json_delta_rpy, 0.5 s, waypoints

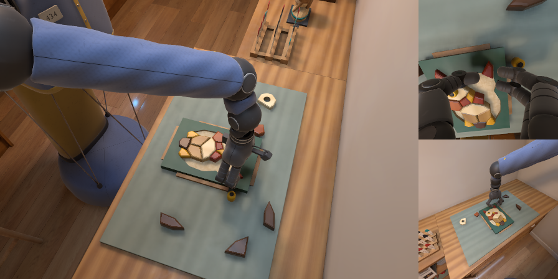R 837 -139 55, 0 0 -100, -4 -100 0, 31, tips 0 -28 159, 15 26 160, -15 26 160. Base. Camera 980 -578 893, -26 49 -83, 88 47 0

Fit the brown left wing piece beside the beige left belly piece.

{"arm": {"position": {"x": 25.4, "y": -13.5, "z": 4.7}, "rotation": {"roll": -0.3, "pitch": 0.0, "yaw": -42.9}, "thumb": {"thumb_x": 0.0, "thumb_y": 0.2, "thumb_z": 0.1}, "index": {"index_x": 0.0, "index_y": -0.1, "index_z": -0.1}, "middle": {"middle_x": 0.0, "middle_y": 0.1, "middle_z": -0.1}}}
